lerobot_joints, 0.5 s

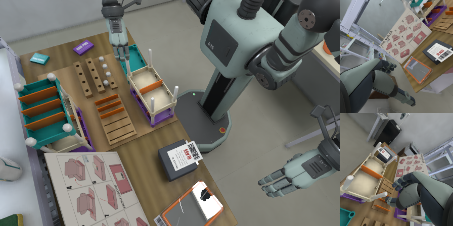R joints 143 39 57 100 41 -42 -77, 472 -113 1068, -2 -1 -100, 35 93 -2, 28, tips 13 19 104, 18 60 105, 4 60 105, -10 60 102. L joints 160 -3 -86 109 -76 -30 -19, 341 447 1118, 0 0 -100, -100 0 0, 81, tips 13 10 103, 18 -89 104, 3 -89 105, -11 -90 102. Torso joints 651. Base. Camera 631 345 1576, -30 -33 -90, -84 54 8
{"right_j1.pos": 143.0, "right_j2.pos": 39.2, "right_j3.pos": 57.3, "right_j4.pos": 100.2, "right_j5.pos": 41.3, "right_j6.pos": -42.1, "right_j7.pos": -77.4, "right_grip.pos": 35, "right_thumb_x.pos": 13.0, "right_thumb_y.pos": 19.0, "right_thumb_z.pos": 104.2, "right_index_x.pos": 17.9, "right_index_y.pos": 59.6, "right_index_z.pos": 105.0, "right_middle_x.pos": 3.8, "right_middle_y.pos": 59.6, "right_middle_z.pos": 104.9, "right_ring_x.pos": -10.4, "right_ring_y.pos": 60.3, "right_ring_z.pos": 102.4, "left_j1.pos": 160.1, "left_j2.pos": -2.9, "left_j3.pos": -85.9, "left_j4.pos": 108.9, "left_j5.pos": -76.1, "left_j6.pos": -30.4, "left_j7.pos": -18.6, "left_grip.pos": 100, "left_thumb_x.pos": 12.6, "left_thumb_y.pos": 10.3, "left_thumb_z.pos": 103.3, "left_index_x.pos": 17.7, "left_index_y.pos": -89.0, "left_index_z.pos": 104.3, "left_middle_x.pos": 3.3, "left_middle_y.pos": -89.5, "left_middle_z.pos": 105.3, "left_ring_x.pos": -10.6, "left_ring_y.pos": -90.1, "left_ring_z.pos": 102.1, "t1.pos": 651.0, "forward.pos": 0.0, "left.pos": 0.0, "turn_left.pos": 0.0}

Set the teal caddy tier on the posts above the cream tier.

{"right_j1.pos": 148.2, "right_j2.pos": 44.2, "right_j3.pos": 57.2, "right_j4.pos": 107.3, "right_j5.pos": 46.9, "right_j6.pos": -33.6, "right_j7.pos": -64.7, "right_grip.pos": 84, "right_thumb_x.pos": 12.9, "right_thumb_y.pos": -2.6, "right_thumb_z.pos": 104.3, "right_index_x.pos": 17.9, "right_index_y.pos": 80.7, "right_index_z.pos": 105.1, "right_middle_x.pos": 3.7, "right_middle_y.pos": 80.8, "right_middle_z.pos": 105.1, "right_ring_x.pos": -10.5, "right_ring_y.pos": 81.3, "right_ring_z.pos": 102.5, "left_j1.pos": 160.0, "left_j2.pos": -2.9, "left_j3.pos": -85.9, "left_j4.pos": 109.0, "left_j5.pos": -76.1, "left_j6.pos": -30.3, "left_j7.pos": -18.7, "left_grip.pos": 100, "left_thumb_x.pos": 12.6, "left_thumb_y.pos": 10.3, "left_thumb_z.pos": 103.3, "left_index_x.pos": 17.7, "left_index_y.pos": -89.0, "left_index_z.pos": 104.3, "left_middle_x.pos": 3.3, "left_middle_y.pos": -89.5, "left_middle_z.pos": 105.3, "left_ring_x.pos": -10.6, "left_ring_y.pos": -90.1, "left_ring_z.pos": 102.1, "t1.pos": 651.3, "forward.pos": 0.0, "left.pos": 0.1, "turn_left.pos": 0.0}
